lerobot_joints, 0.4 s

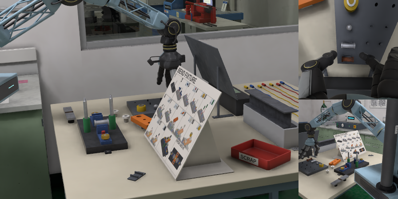R joints -8 55 26 70 -25 59 -73, 838 315 101, 2 1 -100, -33 94 0, 67, tips 0 -46 176, 30 123 159, 0 45 178, -30 124 157. Torso joints 474. Base. Camera 1009 -1709 642, -13 95 -27, 99 12 -4
{"j1.pos": -7.9, "j2.pos": 54.7, "j3.pos": 26.0, "j4.pos": 70.1, "j5.pos": -24.6, "j6.pos": 59.0, "j7.pos": -72.7, "grip.pos": 44, "thumb_x.pos": 0.0, "thumb_y.pos": -46.3, "thumb_z.pos": 175.8, "index_x.pos": 30.3, "index_y.pos": 122.8, "index_z.pos": 158.7, "middle_x.pos": 0.0, "middle_y.pos": 44.5, "middle_z.pos": 177.9, "ring_x.pos": -30.3, "ring_y.pos": 124.2, "ring_z.pos": 157.2, "t1.pos": 474.1, "forward.pos": 0.0, "left.pos": 0.0, "turn_left.pos": 0.0}

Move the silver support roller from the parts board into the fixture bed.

{"j1.pos": -7.8, "j2.pos": 54.5, "j3.pos": 25.8, "j4.pos": 71.9, "j5.pos": -24.6, "j6.pos": 58.7, "j7.pos": -72.3, "grip.pos": 45, "thumb_x.pos": 0.0, "thumb_y.pos": -47.0, "thumb_z.pos": 175.8, "index_x.pos": 30.3, "index_y.pos": 125.3, "index_z.pos": 156.2, "middle_x.pos": 0.0, "middle_y.pos": 44.7, "middle_z.pos": 177.9, "ring_x.pos": -30.3, "ring_y.pos": 123.8, "ring_z.pos": 157.7, "t1.pos": 474.2, "forward.pos": 0.0, "left.pos": 0.0, "turn_left.pos": 0.0}
